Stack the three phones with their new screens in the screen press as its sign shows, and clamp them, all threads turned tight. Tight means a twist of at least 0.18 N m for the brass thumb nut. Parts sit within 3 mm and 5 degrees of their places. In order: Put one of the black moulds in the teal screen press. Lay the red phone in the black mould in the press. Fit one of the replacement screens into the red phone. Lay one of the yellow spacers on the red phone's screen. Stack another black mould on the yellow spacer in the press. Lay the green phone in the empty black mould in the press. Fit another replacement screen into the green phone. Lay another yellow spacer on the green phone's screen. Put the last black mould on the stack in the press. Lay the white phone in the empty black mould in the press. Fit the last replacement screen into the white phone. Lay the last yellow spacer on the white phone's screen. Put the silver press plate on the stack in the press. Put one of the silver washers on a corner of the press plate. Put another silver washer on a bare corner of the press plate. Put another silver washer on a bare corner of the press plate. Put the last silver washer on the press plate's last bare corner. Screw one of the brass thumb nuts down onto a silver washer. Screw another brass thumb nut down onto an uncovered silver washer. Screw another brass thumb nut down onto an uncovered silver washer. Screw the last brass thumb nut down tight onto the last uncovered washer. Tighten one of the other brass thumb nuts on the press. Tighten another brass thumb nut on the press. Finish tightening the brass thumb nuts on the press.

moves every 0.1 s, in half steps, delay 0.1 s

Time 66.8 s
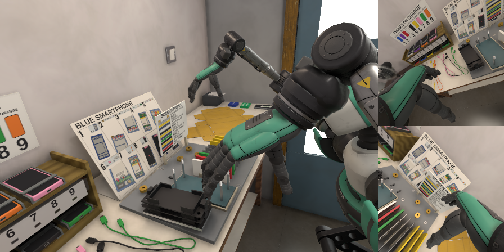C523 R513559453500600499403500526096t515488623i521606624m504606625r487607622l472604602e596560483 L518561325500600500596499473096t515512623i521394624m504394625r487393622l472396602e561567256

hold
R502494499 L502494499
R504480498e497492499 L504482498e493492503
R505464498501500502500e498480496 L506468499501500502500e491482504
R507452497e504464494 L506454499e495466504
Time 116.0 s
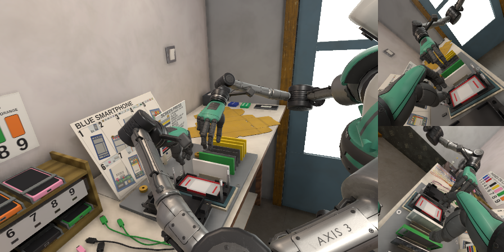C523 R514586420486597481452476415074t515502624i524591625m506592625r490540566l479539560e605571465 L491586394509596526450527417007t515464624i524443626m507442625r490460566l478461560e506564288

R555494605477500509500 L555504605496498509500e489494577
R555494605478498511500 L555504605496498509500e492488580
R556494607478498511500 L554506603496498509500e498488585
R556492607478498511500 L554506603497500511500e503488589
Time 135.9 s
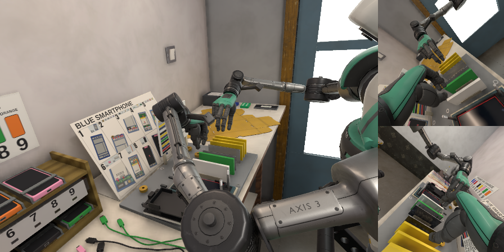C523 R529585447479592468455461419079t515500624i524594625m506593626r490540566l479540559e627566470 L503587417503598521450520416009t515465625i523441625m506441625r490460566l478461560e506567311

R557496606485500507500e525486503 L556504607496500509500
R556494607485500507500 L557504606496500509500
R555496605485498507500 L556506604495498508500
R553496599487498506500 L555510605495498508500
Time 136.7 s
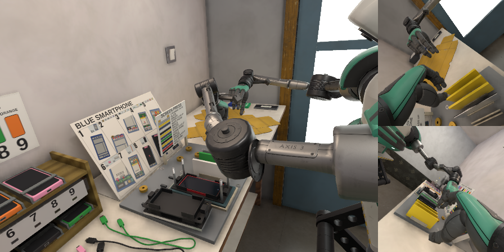C523 R549583485470582451461442428079t515500624i524594625m506593626r490540566l479540559e628564471 L525593459493599513449508415009t515465625i523441625m506441625r490460566l478461560e519556351

R504498507 L500536507e505498504
L498514501
hold
hold
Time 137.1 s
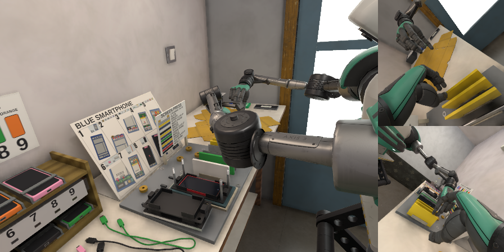C523 R550583487470581450461442429079t515500624i524594625m506593626r490540566l479540559e627564471 L527600463492599513449507415009t515465625i523441625m506441625r490460566l478461560e522554354

L499510498
L497518499e501502497
L497522499e501498497
L497516499e499496498
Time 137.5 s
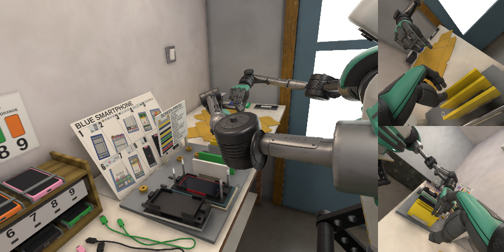C523 R550583487470581450461442429079t515500624i524594625m506593626r490540566l479540559e627564471 L527602463492599513449507415009t515465625i523441625m506441625r490460566l478461560e522555354

R500500500 L500514500
L500512500500498500500
L502508499
hold
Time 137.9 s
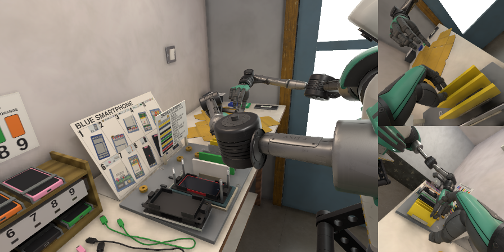C523 R550583488470581450461442429079t515500624i524594625m506593626r490540566l479540559e627564471 L527605463492599513449507414009t515465625i523441625m506441625r490460566l478461560e522555354

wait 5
Lt500499500
Lt500494500i500504500m500505500
hold
Lt500494500i500505500m500505500
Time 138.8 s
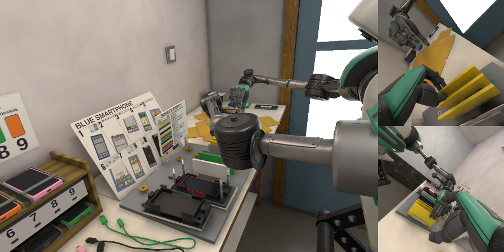C523 R550583488470581450461442429079t515500624i524594625m506593626r490540566l479540559e627564471 L527606463491599513449507414007t515464625i523442625m506442625r490460566l478461560e522555354

Lt500498499i500501500m500501500
Lt501490496i499504498m500504497r500500499l501499499
Lt502482493i498507497m499508496r500500497l501500497
Lt502478491i498509496m499510495
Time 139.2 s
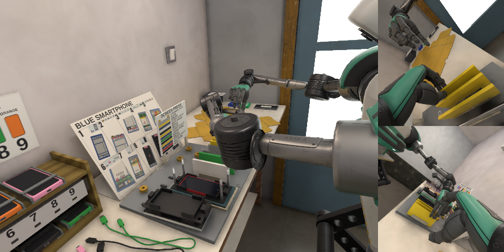C523 R550583488470581450461442429079t515500624i524594625m506593626r490540566l479540559e627564471 L527606463491599513449507414002t515461625i524444625m507444625r490460566l479461559e522555354

Lr500500497l501500497
L500484500t502480492r500500497l501500497
L500462500r500500497
L500430500r500500497l500500498
